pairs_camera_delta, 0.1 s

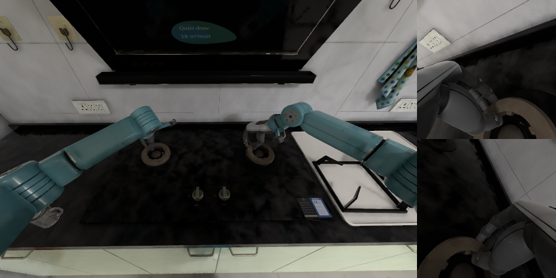R 178 24 641, -3 74 67, -71 -49 51, 14, tips 15 31 124, 24 60 126, 6 60 125. L -248 28 638, -2 71 70, 71 50 -49, 15, tips 16 -29 125, 25 -59 126, 6 -59 125. Base. Head 0 43. Camera 516, 0 -73 -68

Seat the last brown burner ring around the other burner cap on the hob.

R: position x=-1 y=+3 z=+4 rotation rx=-0.3 ry=+0.3 rz=-0.3 grip=-14 thumb thumb_x=+3 thumb_y=+23 thumb_z=-9 index index_x=-2 index_y=-12 index_z=-4 middle middle_x=+0 middle_y=-7 middle_z=-3 | L: position x=-1 y=+4 z=+4 rotation rx=-0.3 ry=+0.3 rz=-0.2 grip=-15 thumb thumb_x=+4 thumb_y=-25 thumb_z=-9 index index_x=-3 index_y=+12 index_z=-5 middle middle_x=-1 middle_y=+8 middle_z=-3 | base forward=+0 left=+0 turn_left=+0.0
